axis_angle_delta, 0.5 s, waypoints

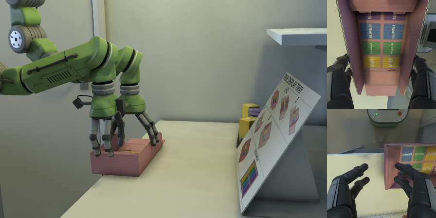R 494 -117 90, 2 5 -100, 0 100 5, 60, tips 18 -38 147, 18 39 146, -18 39 147, -18 -38 147. L 501 58 57, 0 0 -100, -100 2 0, 126, tips 19 76 145, 18 -76 145, -18 -76 145, -18 77 145. Base. Camera 868 -1043 405, -23 95 -21, 97 23 -2

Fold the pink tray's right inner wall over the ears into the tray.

right position: 0.8 -1.9 0.0; rotation: -0.91 0.42 0.00 3.6; gripper: 6.0; thumb: 0.0 0.0 0.0; index: 0.0 0.0 0.0; middle: 0.0 0.1 0.0; ring: 0.0 0.0 0.0
left position: 0.0 0.0 0.0; rotation: -0.22 0.37 -0.90 0.3; gripper: 12.0; thumb: 0.0 -0.6 0.3; index: -0.1 0.9 0.4; middle: -0.1 0.8 0.3; ring: -0.1 -0.8 0.3
base: 0.0 0.0 0.0
